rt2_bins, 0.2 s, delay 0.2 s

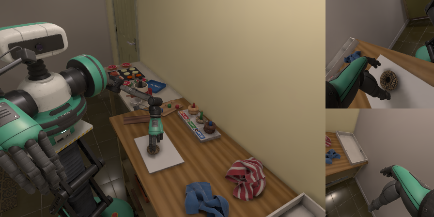R 447 -263 537, 0 0 -100, 100 0 0, 96, tips 15 -12 123, 21 106 124, 4 106 125, -13 107 122, -28 104 102. L 309 310 76, 1 1 -100, -53 85 1, 88, tips 15 5 125, 24 -98 126, 7 -98 125, -10 -40 66, -22 -39 60. Base. Camera 785 -367 841, -44 71 -55, 85 53 0

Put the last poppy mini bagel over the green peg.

0 128 128 128 128 128 128 0 128 128 128 128 128 128 128 128 128 128 128 128 128 128 128 128 128 126 128 128 128 25 128 127 128 128 129 128 128 129 128 128 128 128 128 128 128 128 128 128
